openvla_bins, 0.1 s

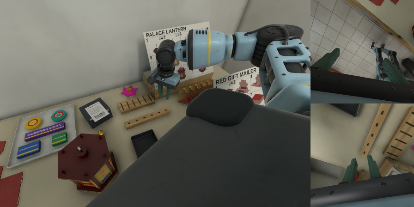R 42 -39 655, 1 68 73, -87 -36 34, 27. L -435 326 31, -1 69 72, 71 -51 49, 110. Base. Head -45 46. Camera 1395, 0 -69 -72

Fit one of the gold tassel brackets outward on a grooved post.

142 120 141 128 109 108 63 128 128 128 128 128 128 255 128 128 128 128 128
